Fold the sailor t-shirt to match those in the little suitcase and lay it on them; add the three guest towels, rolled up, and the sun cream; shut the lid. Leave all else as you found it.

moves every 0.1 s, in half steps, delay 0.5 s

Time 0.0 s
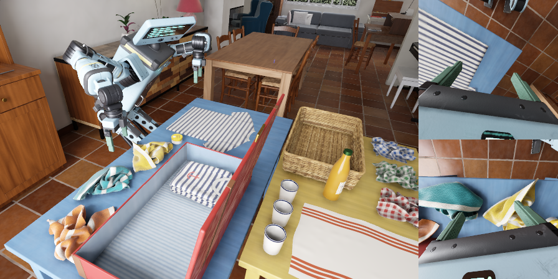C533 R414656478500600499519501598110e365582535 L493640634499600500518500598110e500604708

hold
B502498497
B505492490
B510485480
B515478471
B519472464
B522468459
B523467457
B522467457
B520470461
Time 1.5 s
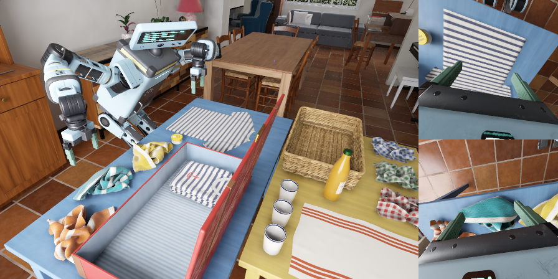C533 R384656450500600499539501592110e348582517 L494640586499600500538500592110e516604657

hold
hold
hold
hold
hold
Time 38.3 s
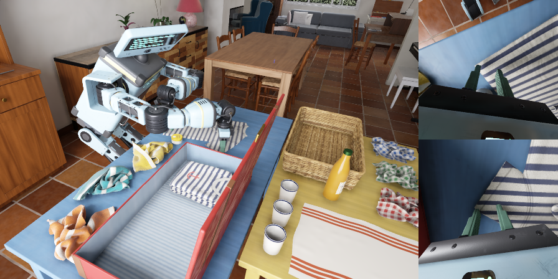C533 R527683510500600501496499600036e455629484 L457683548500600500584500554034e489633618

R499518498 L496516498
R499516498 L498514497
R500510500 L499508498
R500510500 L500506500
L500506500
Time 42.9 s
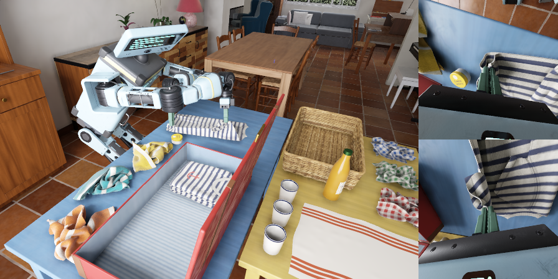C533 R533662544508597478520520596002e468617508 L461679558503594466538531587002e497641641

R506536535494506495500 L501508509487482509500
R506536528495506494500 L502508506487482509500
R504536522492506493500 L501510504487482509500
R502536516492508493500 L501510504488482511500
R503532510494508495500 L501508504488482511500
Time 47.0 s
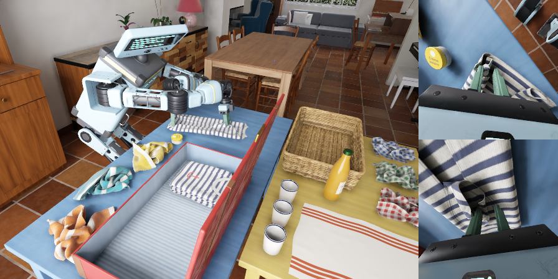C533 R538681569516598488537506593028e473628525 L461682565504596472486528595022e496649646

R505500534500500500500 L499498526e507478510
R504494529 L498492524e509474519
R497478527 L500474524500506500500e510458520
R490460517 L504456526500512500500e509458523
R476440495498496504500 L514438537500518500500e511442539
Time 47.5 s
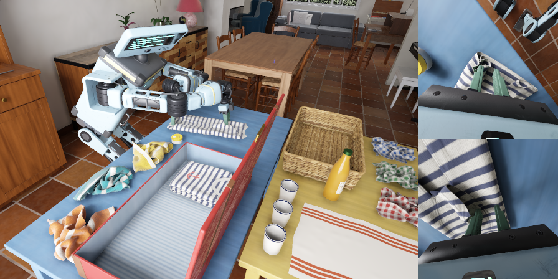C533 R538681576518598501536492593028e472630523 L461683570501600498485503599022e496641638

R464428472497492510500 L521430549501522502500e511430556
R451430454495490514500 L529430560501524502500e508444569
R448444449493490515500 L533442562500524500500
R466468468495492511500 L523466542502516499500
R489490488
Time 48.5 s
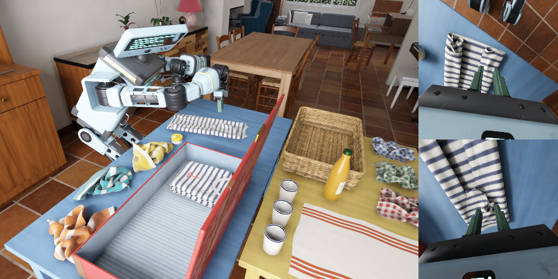C533 R527661573508600498529499596028e471620519 L468661591500600500510500599022e500620659

B515494501
B528488503
B534484503
B530486503
B516493501
hold
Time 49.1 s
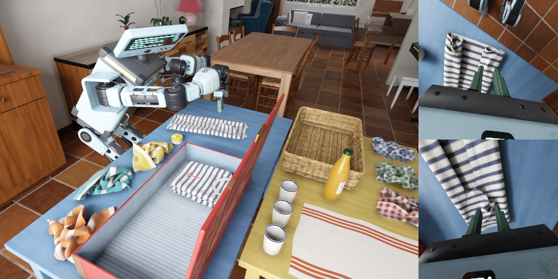C533 R527661573508600498529500596028e472620519 L468661590500600500510500600022e500620658

hold
hold
hold
hold
hold
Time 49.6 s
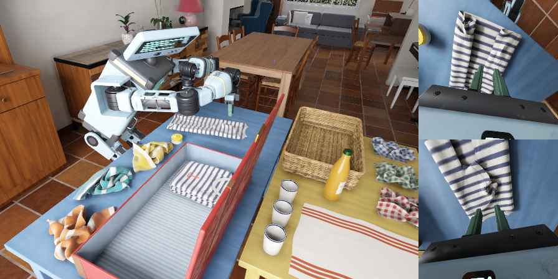C533 R541661564507600498528499596028e485620510 L481662581500600501509499600022e512620650

R502500489500488500514 L521500505500514500520e500488520
R506502478501474502500 L545500507499528498500e499482536
R507504475503470500500 L553500508497534500500e498492538
R507504475503470500500 L553500508497534500500
R506502474500470500500 L553500508497534500500
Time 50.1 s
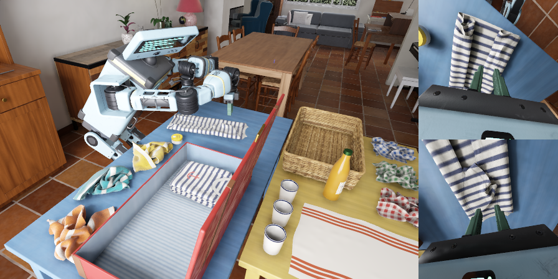C533 R540661565507600498528500596028e484620511 L480661582500600501509499600022e512620650

R506502474500468500500 L553502508499534498500
R507502475501470502500 L553502508498534497500
R507502475503470500500 L552500507496534498500
R504502475503470500500 L551500509497534500500
R506502474501470502500 L551500509499534498500
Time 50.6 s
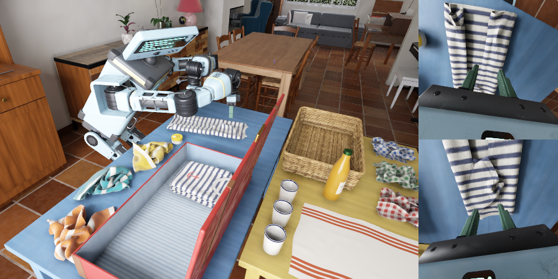C533 R541662560507600501508498600042e483621506 L491661584500600499532501595042e511619658

R506502474500470500500 L552500507499534498500
R506502474500470500500 L552500507497534500500
R506504474501470502500 L551502509496534498500
R507504475503470500500 L551502509498534497500
R507502475503470500500e495496486 L553500508499534498500e498496504
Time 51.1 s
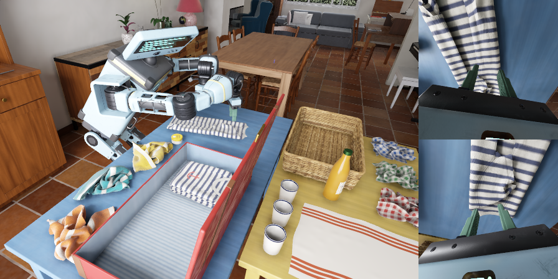C533 R543662552506600505476497597042e482622501 L507662587500600496563503578042e510622665

R506502474500470500500 L552500507497534500500
R506502474500470500500 L551500509497534500500
R505504476501470502500 L552502507499534498500
R507508485502470499500 L550508493498530497500
R506516498500468497500 L546516479498528497500
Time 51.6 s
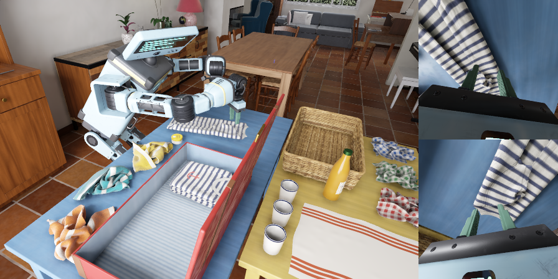C533 R544663545504600507449496586042e481623497 L521662589499600493584504554042e510624667

R507518502500468497500 L547520473498528497500
R507518502502468496500 L547522473498528497500
R507518502502468496500 L547522473498528497500
R506518505502470496500 L546520471498526497500
R506518505502470496500 L546520471498526497500
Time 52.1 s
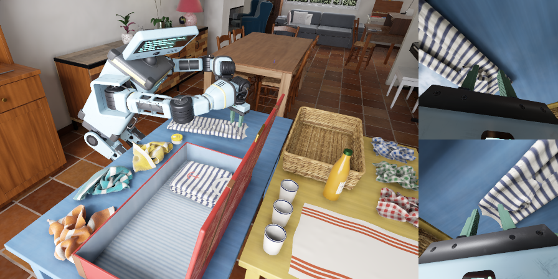C533 R546664540502600509426495568042e480624496 L535663590498600491597504526042e511625664

R506518505499468496500 L547520473498528497500
R507518502499468496500 L547520473498528497500
R507518502502470496500e502502503 L544518475498526497500
R504510502502482499500 L527512486498516497500
R500502500
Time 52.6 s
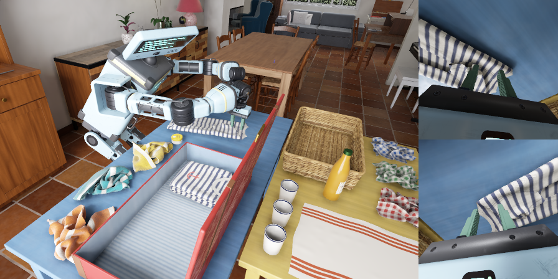C533 R548669541502599511410497543042e481627497 L548669582498599490600502500042e512627652

hold
hold
R502516499 L500516500
R501530502499500498500 L501532502502498499500e501506502
R502536503497500500500 L501540502503498500500e500510497
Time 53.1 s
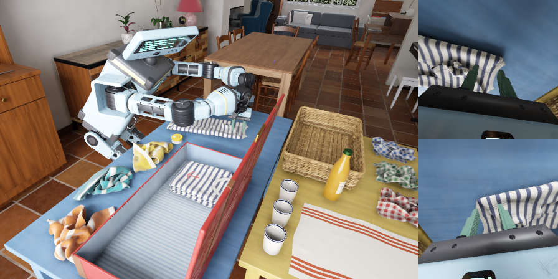C533 R549673541502599512402500520042e481628498 L558673577497599488598501480042e511628643

R501530502 L501532502503500500500
R500520500 L501522502
R500508500
hold
hold
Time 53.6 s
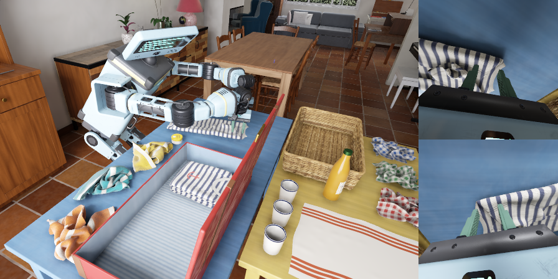C533 R549678542503599511402500520042e481630498 L558678577498599489598500480042e511630643

L499502498
R501506502 L499508498
R501514502 L499514498
R501516502 L500514500
R500510500 L500510500
R498508501 L500508500
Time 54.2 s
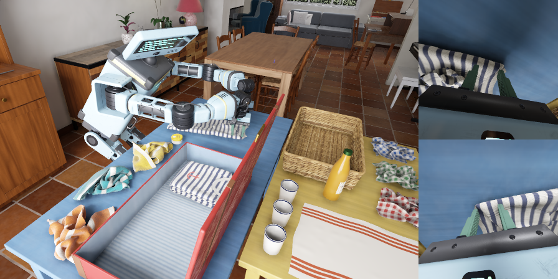C533 R549681542502599511402500520042e481632499 L558682577498599490598500480042e511631643

R498508501 L499508498
R500508500 L500508497
R500508500 L502508499
L500510500
hold
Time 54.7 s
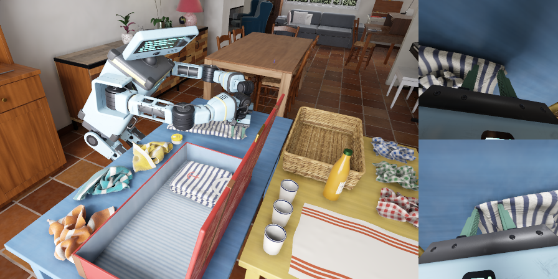C533 R550684542502599511402500520042e481633499 L558684577498599490598500480042e511633643

hold
hold
R500506500500500500490 L499508498500500500490
R497508502500500500490 L496508501500500500490
R494508502499500498490 L494508502500500500490
R491508501499500498490 L491510501500500500490
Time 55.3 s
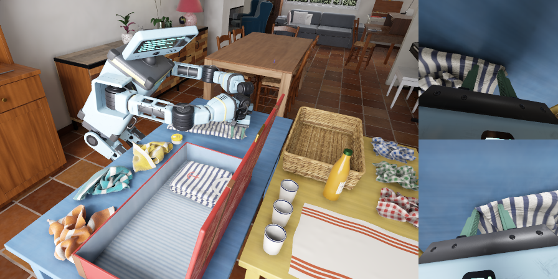C533 R549684542502599511402500520042e481634499 L558685577498599490598500480042e511633642

R493508500500500500490 L492510503500500500490
R493508500500500500490 L491508501500500500490
R493508500500500500493 L494508502500498500493
R491510501500500500494 L491510501500500500494
R493510500 L492510503
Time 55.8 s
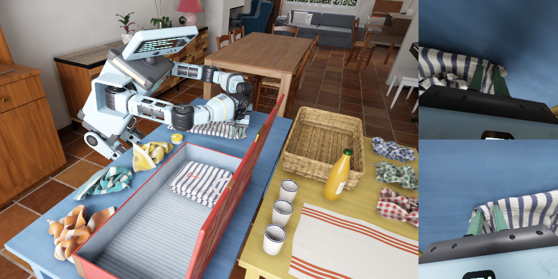C533 R548684543503599510402501520021e481634498 L556685577498599490598500480022e511634644

R494508499
hold
R499510498 L498508501
hold
hold
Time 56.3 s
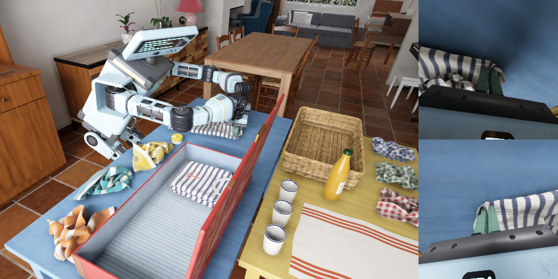C533 R546684543503599510402501520003e480634496 L554685577499599490598499480005e511634646

R499508498
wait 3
R497502500500502503500 L497504502500498503500
R494496499499502506500 L495496504
R493486500 L492486503
R490476500 L490476503501500502500
R484468502 L484468505
R478464504 L479462505
R475460506499500498500 L475460506499500498500
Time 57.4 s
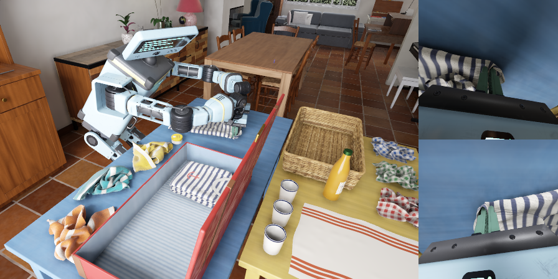C533 R545684543502599510402500521003e480634496 L554685577498599489598500480005e511634647

R470458507499500496500 L470460507499500496500
R466458508499500496500 L466458508499500496500
R463458507499500496500 L464456509499500496500
R463458507498500494500e488476477 L463458510499500496500e498476528
R461458508498500494500 L460460509500500493500
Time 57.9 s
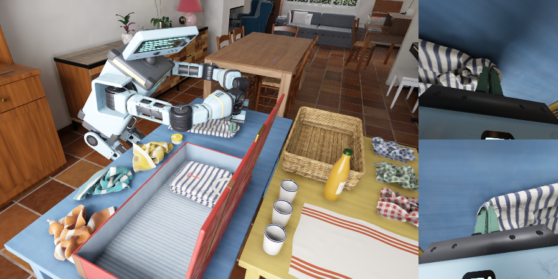C533 R541676544501599510402499521003e479631493 L549677578497599490598501480004e512631650

R459462508500500493500 L460464509499500491500
R459468508499500491500 L460468509499500491500
R463474507497500492500 L464474509499498491500
R469480508497500492500 L468480506498500494500
R481490504 L481490504499500496500
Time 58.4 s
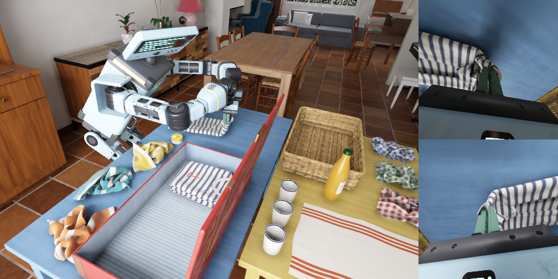C533 R533666546506599509402504521003e476627488 L541667580502599489598496480004e512626656

hold
hold
hold
L500500500
hold
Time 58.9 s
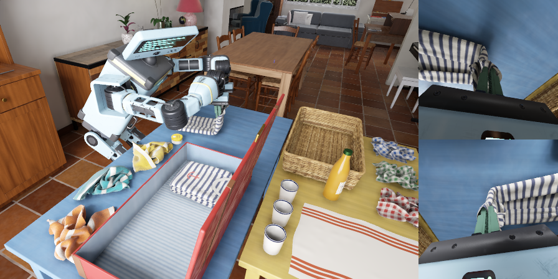C533 R522657548515599507403513521003e473623482 L530658583510599487597487481004e511623663

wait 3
B498500500
B489500500
B474500500
B459500500
B449500500
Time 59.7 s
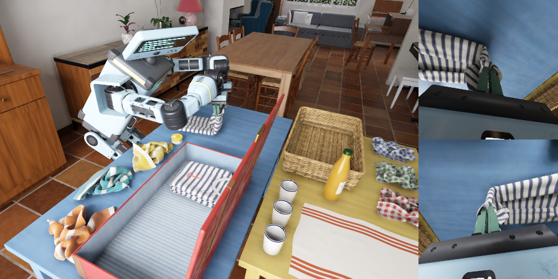C533 R522657548515599507403513521003e473623482 L530658582511599487597487481004e511623663

B446500500
B449500500
B458500500
B472500500
B488500500
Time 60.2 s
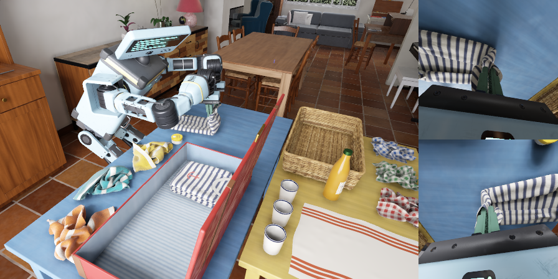C533 R509658551514599507403513521003e463623484 L517659585511599487597487481004e501623665

hold
hold
hold
hold
hold
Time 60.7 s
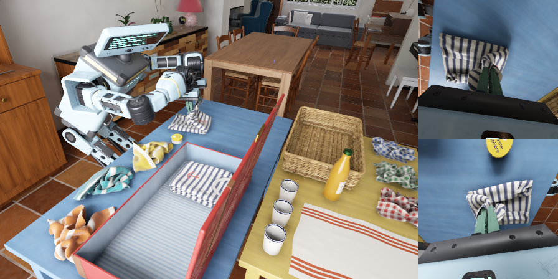C533 R486657556515599507403513521003e439623489 L494658590511599487597486481004e477623670

hold
hold
hold
hold
L498500501
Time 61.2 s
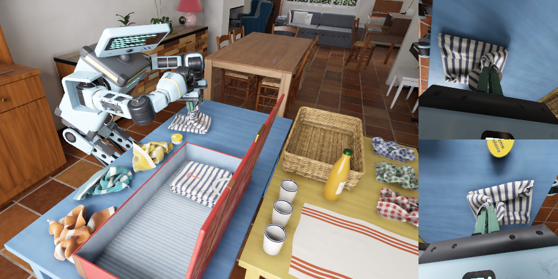C533 R487657555515599507403513521003e439623489 L496658590511599487597487481004e477623670

R497504500499500491500 L491504501499500491500
R494510499497500482500 L482510503495500484500
R484516502496502478500 L474516504495500479500
R474520504496502478500 L470520507495498479500
R468526506496502478500 L469526508495498479500
R468530506496502478500 L469532508496500478500
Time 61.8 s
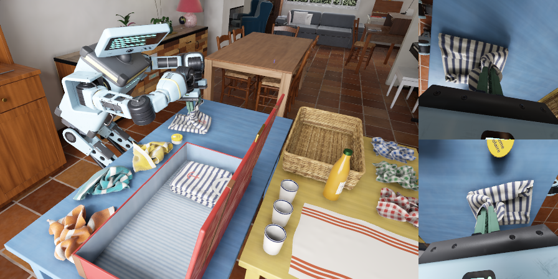C533 R487657556515599507403513521003e439623489 L495658590511599487597487481004e477623670

R468534506495500479500 L468534506496500478500
R469534505495500479500 L470532507495498479500
R469534505496500481500 L470534507496498481500
R470534507497502482500 L470534507496498481500
R472532506497502482500 L472532506496500481500
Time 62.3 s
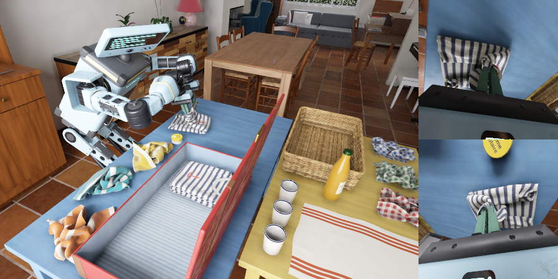C533 R481663557535593503408534521003e435626484 L488664591531594483593466483004e475626676

R475530506497500482500 L475530506495500484500
R478526504498500484500 L478526504497498485500e502514493
R481522504498502487500 L482522503498498487500
R487518502496502488500 L487518502497500490500
R490514503497500490500e504506505 L491516504499500491500
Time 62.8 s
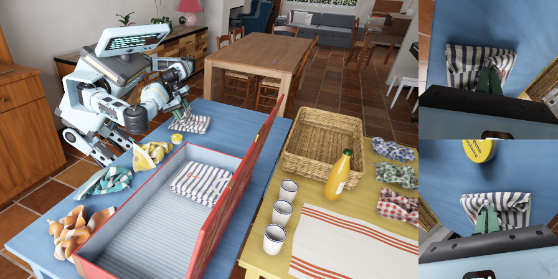C533 R473672558552585499417551520003e434632483 L479673593549585480584448486004e475632677

R494510502 L495508504
hold
hold
hold
hold
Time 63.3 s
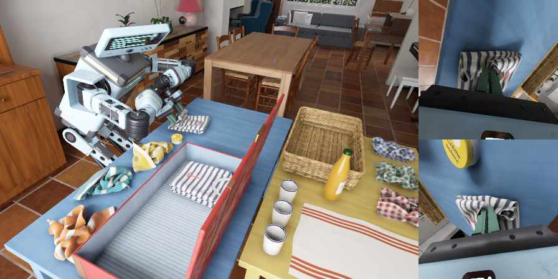C533 R468678559563578497424562520003e435637484 L475679593559578478577438488004e475636675

R500498497500500500515 L500500500499500498513
R498496497 L497500500
R497496500500500503500 L496498501500500503500
R496496501501500504500 L496498501501500504500
R491494501501500509500 L492496503501500509500
R485494503501500512500 L485494503501500512500
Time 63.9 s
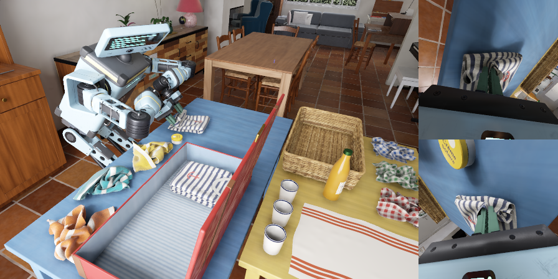C533 R467679560565576497426564519004e435637485 L474680594561576478576436488004e475636675

R482494503503500515500 L481492504503500515500
R479492505503500518500 L479492505505502516500
R476488505504498519500 L478488504504502519500
R475486506504498522500 L475486506505502521500
R474482504505500524500 L475482506508502524500
